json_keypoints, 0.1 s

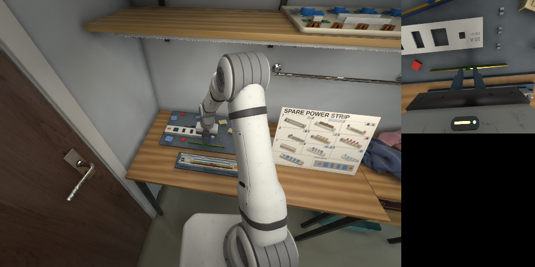R 561 141 50, 0 0 -100, -14 -99 0, 23. Base. Camera 3 153 726, 67 2 -74, 4 -100 0
{"arm": {"points": [561.2, 140.8, 170.3, 563.7, 161.7, 50.2, 557.9, 119.4, 50.3]}, "base": [0.0, 0.0, 0.000]}

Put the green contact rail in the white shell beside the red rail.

{"arm": {"points": [560.2, 141.8, 158.0, 563.7, 162.8, 38.0, 557.9, 120.5, 38.1]}}
